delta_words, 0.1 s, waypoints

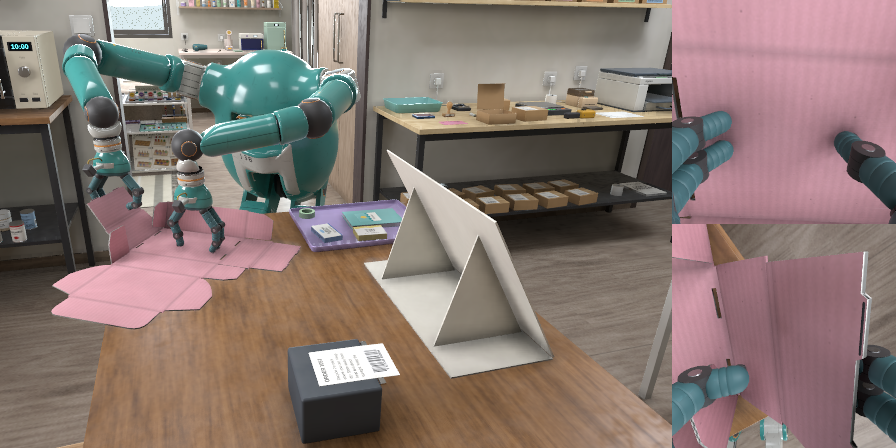R -520 469 1221, 5 100 -2, -96 5 27, 43, tips 0 -31 130, 12 29 130, -12 29 131. L -320 526 1155, 1 100 -1, -97 1 25, 72, tips 0 45 145, 12 -45 146, -12 -45 146. Base. Camera 545, 1 38 93, 100 -2 0

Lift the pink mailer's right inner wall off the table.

R right 34 up 28 near 7 tipnear 2 tipright 10 close 1t500501499i500500500m500499499 L right 2 down 18 away 1 tipright 1 close 1t500502501i500501500m500504501 B501500500
